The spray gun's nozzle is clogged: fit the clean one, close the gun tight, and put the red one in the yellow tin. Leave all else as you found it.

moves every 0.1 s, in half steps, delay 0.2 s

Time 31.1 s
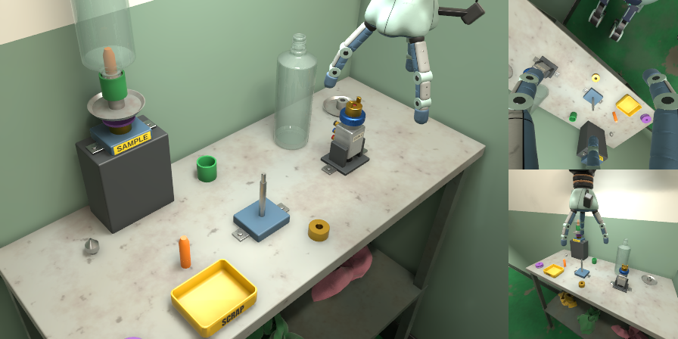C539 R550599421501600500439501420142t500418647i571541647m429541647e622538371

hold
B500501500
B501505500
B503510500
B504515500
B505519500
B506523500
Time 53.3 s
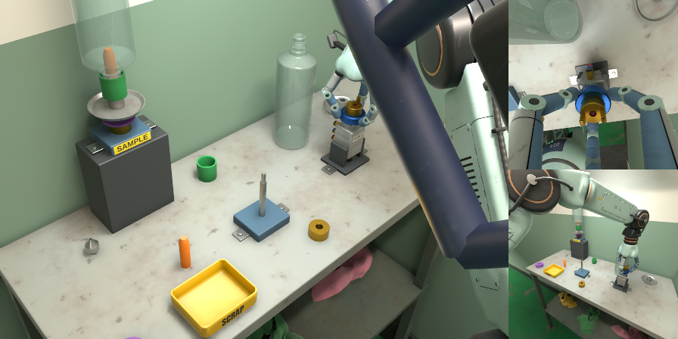C539 R553646474500600500599500510044t500470646i526515646m474514646e562565389

R500498500500382500500t500516494i480486490m521489490
R500498500500382500500
R500498500501380501500t500515494i481487491m520490491
R500498500501380501500
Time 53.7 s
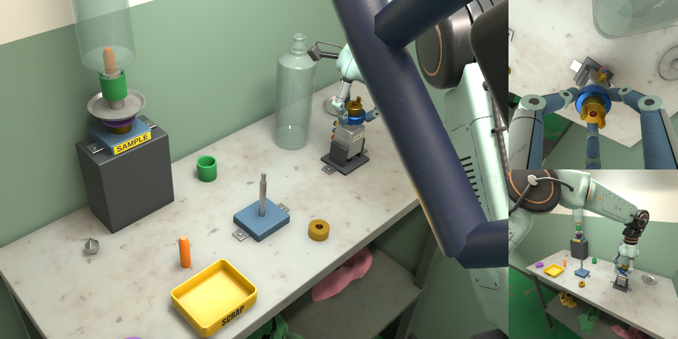C539 R553646474500600500561500579043t500470646i525516646m475514646e562565389

R501498499501380499500
R500498500501382499500
R500498500500382500500
R501498499500382500500
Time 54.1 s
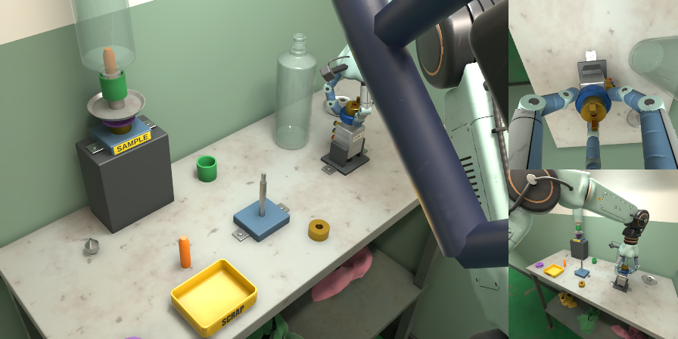C539 R553646474500600500476500597043t500470646i526515646m475514646e562565389

R501498499500380500500
R501498499500380500500
R501498499500380500500
R501498499501380499500
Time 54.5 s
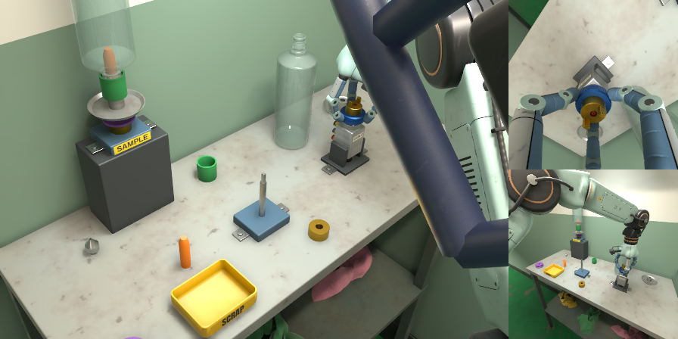C539 R553646474500600500409500542043t500470646i526516646m475515646e562565389

R501498499501382499500i481486491
R501498499500382500500
R501498499500380500500
R501498499500384500500
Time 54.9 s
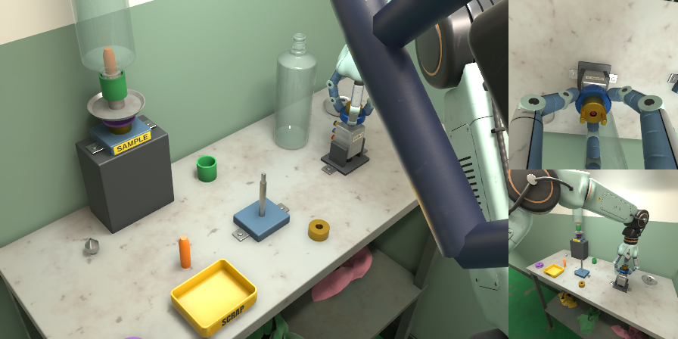C539 R553646474500600500416500446043t500470646i525516646m474515646e562565389

R501498499500402500500
R501498499501422501500t500512496i486489493m516492493
R501498499501450501500t500504499i495496498m506497498
R501498499500476500500t500499500i501501500m499501500
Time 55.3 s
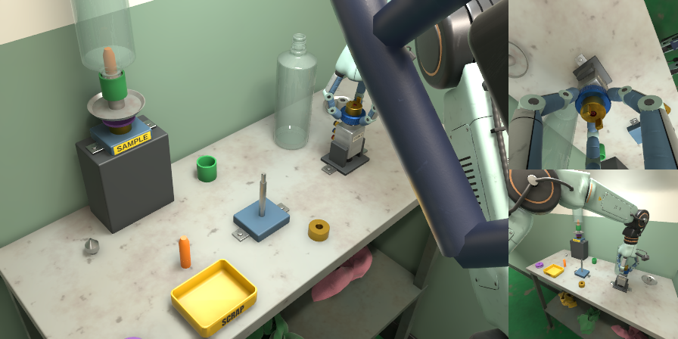C539 R552646474500600500474500403044t500470646i526515646m474514646e562565389

R501500501500492500500t500497500i503502500m498502500
Rt500497500i503502500m498502500
R500500500
Rt500499500m499501500
